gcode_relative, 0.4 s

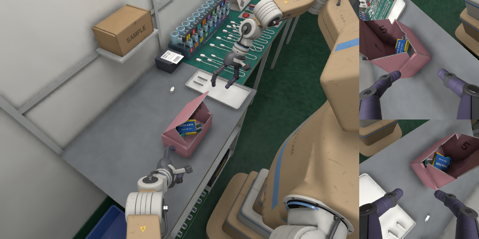R 429 -191 995, 18 47 -87, 54 69 48, 56, tips 0 -37 146, 0 35 146. L 406 177 945, 20 -69 -70, -66 43 -61, 66, tips 0 42 146, 0 -41 147. Base. Camera 179 406 1644, 37 -45 -81, -82 -56 -7

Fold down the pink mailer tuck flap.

T1 G91 G1 X31.0 Y14.4 Z34.4 A3.3 B15.6 C-11.6 S56.0
T2 G91 G1 X15.3 Y-9.8 Z-7.9 A-12.6 B14.2 C6.6 S66.0
